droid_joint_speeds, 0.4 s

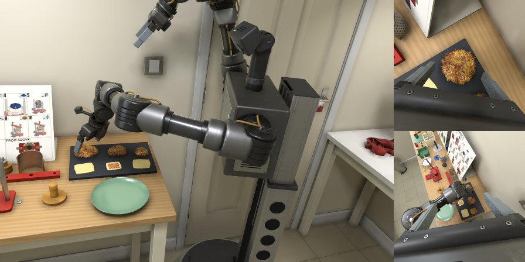R joints 163 1 -105 84 -77 36 168, 465 -10 514, 62 4 -78, 10 -100 3, 110. L joints 97 -3 -101 65 -64 -5 -48, 665 -44 59, 37 -19 -91, -45 -89 0, 110. Torso joints 676. Base. Camera 302 1105 778, -6 -88 -47, -99 0 11

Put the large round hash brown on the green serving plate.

[0.00, 0.00, 0.00, 0.00, 0.00, 0.00, 0.00, 0.00, -0.07, -0.01, -0.04, -0.03, 0.06, -0.04, -0.03, 0.00, 0.000, 0.000, 0.000, 0.000]
